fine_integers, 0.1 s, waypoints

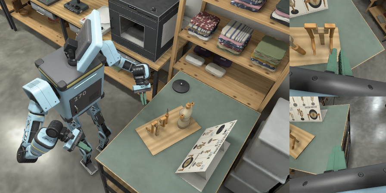R 425 -260 304, 74 34 -58, 41 -91 0, 0. L 410 208 262, 58 -37 -72, -53 -85 1, 6. Base. Camera 1035 -536 1534, -40 48 -78, 74 67 3
42472,-26026,30406,-25746,-5537,-13237,0,40978,20821,26225,26264,-7525,10479,617,0,0,0

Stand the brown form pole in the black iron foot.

42532,-25993,30393,-25645,-5549,-13291,17,42125,21989,26034,27070,-6375,9670,3600,2,-20,3
